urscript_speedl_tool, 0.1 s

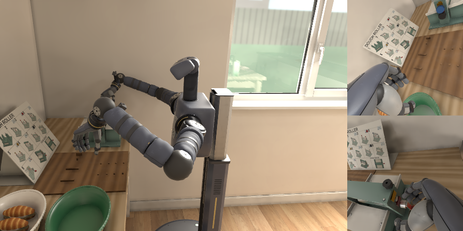R -409 558 1693, 24 65 -72, -96 24 -11, 47, tips 15 16 124, 21 77 125, 4 78 125, -12 78 122, -28 79 109. L -298 492 933, 0 100 -1, 82 0 -58, 40, tips 15 -20 124, 21 -74 125, 4 -74 125, -12 -75 122, -27 -77 109. Base. Camera 731, 1 34 94, 100 -4 0

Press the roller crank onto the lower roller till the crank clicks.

halt
